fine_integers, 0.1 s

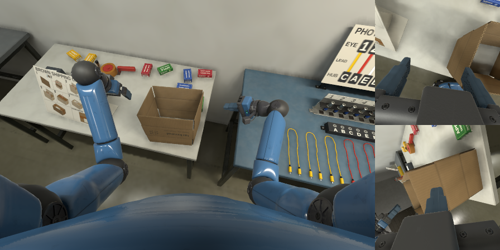R 565 -190 1060, 42 74 -53, -27 -46 -85, 0. L 564 300 1150, 38 -1 -93, -10 -99 -3, 94. Base. Head 0 61. Camera 94 -3 1738, 48 0 -88, 0 -100 0
56474,-18969,105983,-20707,5555,-3040,0,56381,30035,115040,-30681,1614,-6036,9382,0,0,0,1,10707

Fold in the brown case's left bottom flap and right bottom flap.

56548,-18823,105978,-20723,5558,-3039,0,56461,30243,114941,-30698,1610,-6023,9382,-733,-2589,291,25,10702
